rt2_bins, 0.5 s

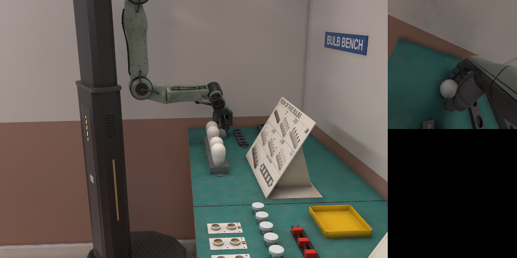R 493 -21 29, 0 0 -100, 86 51 0, 67, tips 20 13 148, 31 99 150, 8 100 150, -13 48 80. Base. Camera -605 -1590 593, 49 82 -28, 86 -52 -2

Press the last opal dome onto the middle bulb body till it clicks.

0 129 128 124 128 128 128 176 128 134 128 127 123 128 128 123 127 128 128 127 128 128 128
